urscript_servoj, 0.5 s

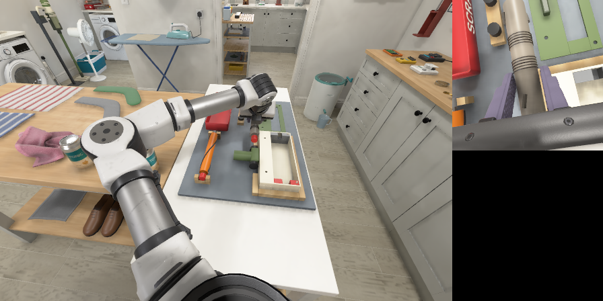R joints -50 102 85 104 108 71 -59, 862 -28 112, 59 0 -80, -1 -100 0, 33. Torso joints 616. Base. Camera 252 10 513, 73 9 -68, 12 -99 0
servoj([-0.8709, 1.7826, 1.4901, 1.8118, 1.8794, 1.2381, -1.0284])
rq_move(179)
set_torso([0.616])
set_base([0.000, 0.000, 0.0000])

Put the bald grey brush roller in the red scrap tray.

servoj([-0.7995, 1.7276, 1.5048, 1.3921, 1.8079, 1.1396, -0.6636])
rq_move(254)
